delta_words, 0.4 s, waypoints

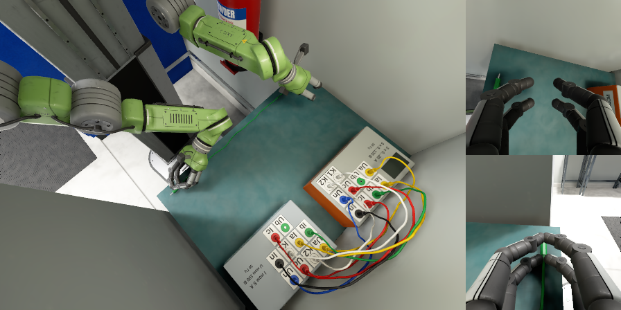R -227 720 126, -57 47 -67, -76 0 65, 0, tips 19 -3 145, 18 5 146, -18 8 145, -18 -8 145. L 200 628 416, 58 80 19, 68 -34 -65, 28, tips 18 22 146, 18 -22 147, -18 -22 147, -18 22 147. Base. Camera 746, -6 95 30, 100 6 0

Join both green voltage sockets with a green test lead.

R right 2 up 23 near 2 tipaway 1 cw 1 tipright 12t500536470i500451452m500452457r500548457 L near 1 open 1t500499500i500500500m500500500r500500500
